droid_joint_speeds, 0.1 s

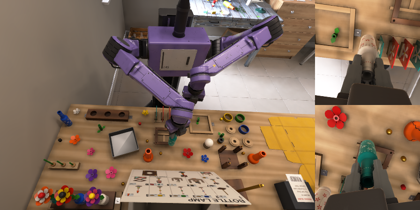R joints 126 14 53 83 -25 -86 53, 537 -55 171, 0 0 -100, 38 -92 0, 21. L joints 143 19 55 113 -23 -78 82, 393 36 196, 1 0 -100, -13 -99 0, 20. Torso joints 651. Base. Camera 835 -190 833, -57 8 -81, 6 100 5

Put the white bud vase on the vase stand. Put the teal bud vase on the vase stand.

[0.11, 0.20, 0.14, 0.48, -0.10, 0.03, -0.26, 0.84, 0.42, 0.14, 0.15, 0.58, 0.19, 0.27, 0.48, 0.85, 0.000, 0.000, 0.000, 0.00]
